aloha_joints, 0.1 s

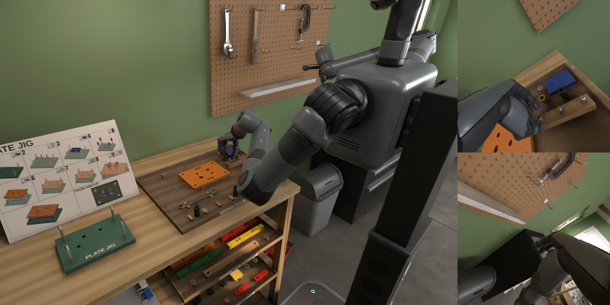R joints 47 105 -59 133 44 -98 105, 474 -470 306, -5 -36 -93, 49 -82 29, 96, tips 17 -13 122, 29 106 123, 6 107 125, -18 107 121. L joints 21 25 -45 103 2 -79 60, 565 88 71, -1 0 -100, -99 -11 1, 22, tips 17 -28 124, 25 -66 125, 6 -66 125, -13 -40 67. Torso joints 789. Base. Camera -226 828 687, 64 -59 -49, -67 -74 1
[0.374, 0.444, -0.780, 1.799, 0.033, -1.384, 1.047, 0.23, 0.017, -0.028, 0.124, 0.025, -0.066, 0.125, 0.006, -0.066, 0.125, -0.013, -0.040, 0.067, 0.825, 1.826, -1.036, 2.328, 0.771, -1.707, 1.833, 1.00, 0.017, -0.013, 0.122, 0.029, 0.106, 0.123, 0.006, 0.107, 0.125, -0.018, 0.107, 0.121, 0.789, 0.000, 0.000, 0.000]

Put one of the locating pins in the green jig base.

[0.366, 0.436, -0.792, 1.772, 0.018, -1.354, 1.057, 0.23, 0.017, -0.028, 0.124, 0.025, -0.066, 0.125, 0.006, -0.066, 0.125, -0.013, -0.040, 0.067, 0.825, 1.826, -1.036, 2.328, 0.771, -1.707, 1.833, 1.00, 0.017, -0.013, 0.122, 0.029, 0.106, 0.124, 0.006, 0.107, 0.125, -0.018, 0.107, 0.121, 0.789, 0.000, 0.000, 0.000]
